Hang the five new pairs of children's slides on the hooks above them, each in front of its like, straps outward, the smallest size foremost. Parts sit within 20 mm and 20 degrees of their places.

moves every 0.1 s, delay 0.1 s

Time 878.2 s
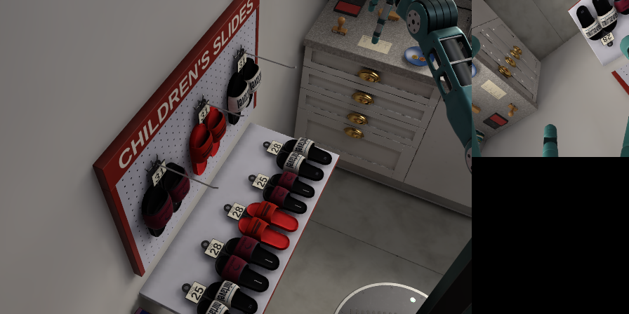C552 R603720547500600500400500509148t500416653i573542653m427542653e605670486

hold
B502500506
B506500521
R499500499 B511500540
R495500499 B514501554
B515501557
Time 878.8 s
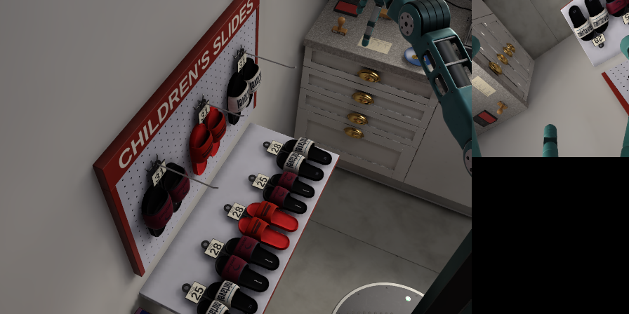C552 R595720545499600500400499504148t500416653i573542653m427542653e598670483

B513501550
B509500533
hold
R508499502
hold
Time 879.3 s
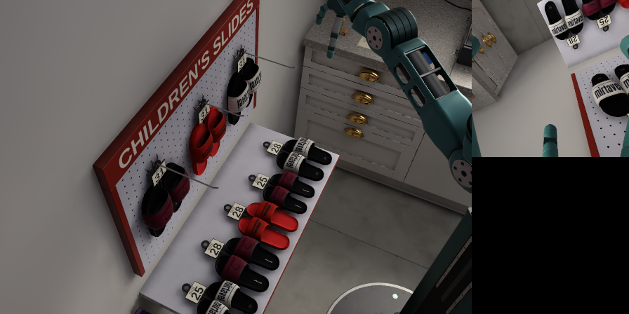C552 R567720534501600500401501489148t500416653i573542653m427542653e581671475

hold
hold
hold
hold
hold
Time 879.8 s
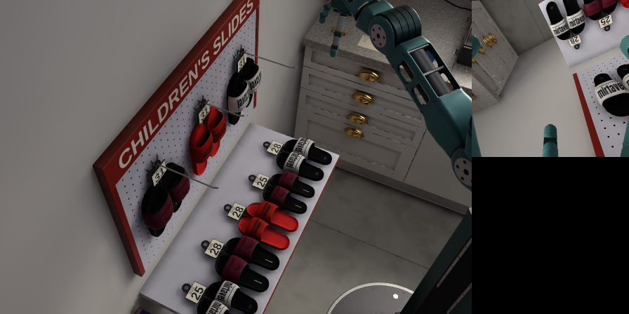C552 R569720535500600500401500490148t500416653i573542653m427542653e582670476

hold
hold
hold
R498502500500499500500
R495507500499497501500
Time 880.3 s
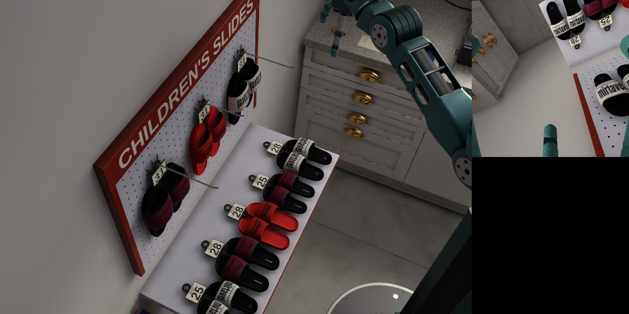C552 R569720536500600500401500490148t500416653i573542653m427542653e582670476

R491517502497493503500
R486528504495489506500
R482538504494485508500
R478546503494481509500e497539507
R476552501494478510500e498548504
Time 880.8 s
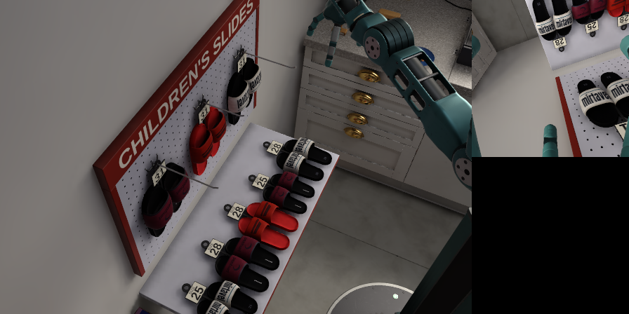C552 R563733537492599492404490472148t500416653i573542653m427542653e581680478

R476557497494476511500
R478557494495475512500
R481557492496475512500
R485554489498476511500
R488549487499478510500
